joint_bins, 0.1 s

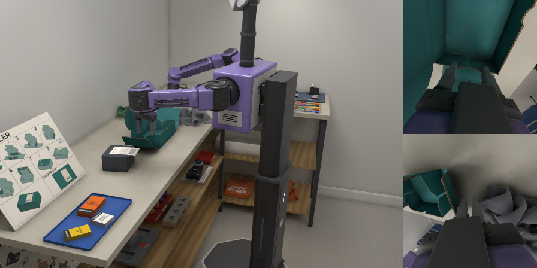R joints 98 42 60 71 -27 -78 25, 580 -226 76, -9 41 -91, 20 -89 -42, 14. L joints 89 37 81 99 -64 -97 14, 502 118 82, 2 0 -100, -98 -22 -2, 60. Torso joints 789. Base. Camera -544 1547 768, 43 -82 -37, -88 -47 1

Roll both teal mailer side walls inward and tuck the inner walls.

126 130 132 126 137 126 124 37 128 128 128 128 128 128 128 164 128 128 128 128
